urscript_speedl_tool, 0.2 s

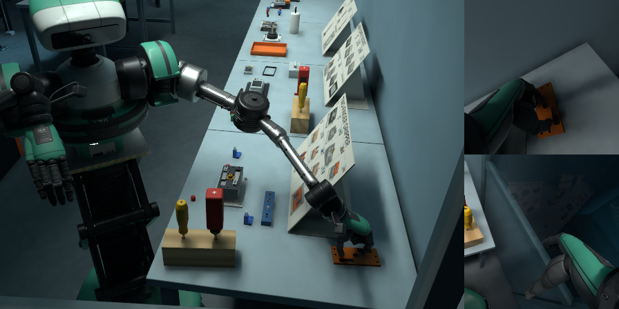R -377 584 764, 0 100 0, 45 0 -89, 96, tips 15 -12 123, 21 106 124, 4 106 125, -13 107 122, -28 104 102. L 330 861 821, 2 100 -1, -99 2 -11, 29, tips 15 -17 124, 15 -78 125, 6 -43 74, -10 -40 66, -22 -39 59. Base. Camera 883, 0 55 83, 100 0 0

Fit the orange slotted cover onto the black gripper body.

speedl(in_tool([0.000, 0.000, 0.000, 0.00, 0.00, 0.00]), a=5) # right
rq_move(0) # right
set_thumb([0.000, 0.000, 0.000]) # right
set_index([0.000, 0.000, 0.000]) # right
set_middle([0.000, 0.000, 0.000]) # right
set_ring([0.000, 0.000, 0.000]) # right
set_little([0.000, 0.000, 0.000]) # right
speedl(in_tool([0.002, 0.001, 0.001, 0.00, 0.00, 0.00]), a=5) # left
rq_move(176) # left
set_thumb([0.000, 0.000, 0.000]) # left
set_index([0.000, 0.000, 0.000]) # left
set_middle([0.000, 0.000, 0.000]) # left
set_ring([0.000, 0.000, 0.000]) # left
set_little([0.000, 0.000, 0.000]) # left
set_base([0.000, 0.000, 0.00])
